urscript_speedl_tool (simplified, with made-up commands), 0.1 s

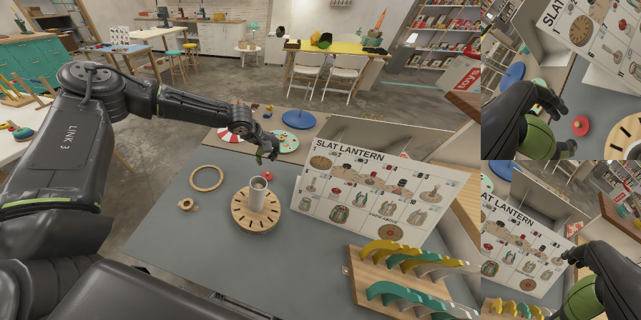R 422 218 133, 0 100 1, 53 -1 85, 96, tips 15 -12 123, 21 106 124, 4 106 125, -13 107 122, -28 104 102. L 94 426 416, -1 100 2, -86 0 -51, 36, tips 15 -21 125, 24 -72 125, 6 -71 125, -10 -40 66, -21 -39 60. Base. Head 17 46. Camera 1414, 0 72 70, 100 0 0

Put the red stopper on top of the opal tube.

right: speedl(in_tool([-0.003, -0.004, -0.001, 0.00, 0.00, 0.00]), a=5)
right: rq_move(0)
right: set_thumb([0.000, 0.000, 0.000])
right: set_index([0.000, 0.000, 0.000])
right: set_middle([0.000, 0.000, 0.000])
right: set_ring([0.000, 0.000, 0.000])
right: set_little([0.000, 0.000, 0.000])
left: speedl(in_tool([-0.068, -0.074, 0.155, 0.02, 0.04, 0.95]), a=5)
left: rq_move(172)
left: set_thumb([0.000, 0.024, 0.008])
left: set_index([0.000, -0.020, 0.004])
left: set_middle([0.000, -0.015, 0.004])
left: set_ring([0.000, 0.000, 0.011])
left: set_little([0.000, 0.000, 0.000])
set_base([0.000, 0.000, 0.00])
set_head([0.00, 0.00])
